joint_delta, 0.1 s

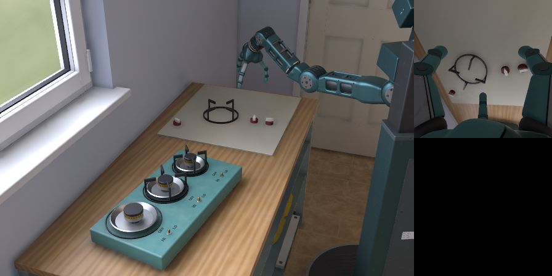R joints -44 76 49 -13 -76 -166, 593 449 174, 15 8 -99, -88 -45 -17, 140, tips 0 -78 153, 67 39 152, -68 39 152. Torso joints 448. Base. Camera -1396 730 1004, 87 -4 -49, -5 -100 -1

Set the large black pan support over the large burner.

R500499504500498499499t500500500i500500500m500501500 B540502549
